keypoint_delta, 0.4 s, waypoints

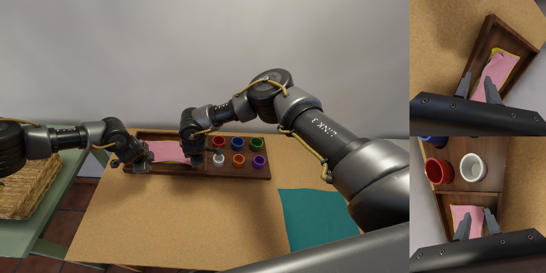R -31 675 448, 2 94 34, 14 34 -93, 31. L -235 675 421, 1 94 35, -14 -34 93, 30. Base. Head -12 50. Camera 1546, 0 77 64, 100 0 0

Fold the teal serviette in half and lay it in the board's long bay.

R583488558475522450518500451 L615488478477522450520501451 B500500500
